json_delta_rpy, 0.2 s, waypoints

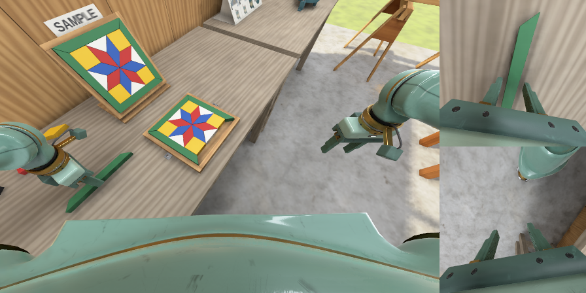R 342 -363 88, -1 0 -100, 2 100 0, 60. L 283 392 33, 0 0 -100, -58 -82 0, 43. Base. Camera 140 -1 482, 48 -1 -88, -2 -100 0

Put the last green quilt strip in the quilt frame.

{"right": {"position": {"x": -0.2, "y": -0.1, "z": 0.1}}, "left": {"position": {"x": 0.4, "y": 0.4, "z": -5.3}, "rotation": {"roll": 0.0, "pitch": -0.1, "yaw": 0.0}}, "base": {"forward": -0.1, "left": 0.2, "turn_left": 0.0}}
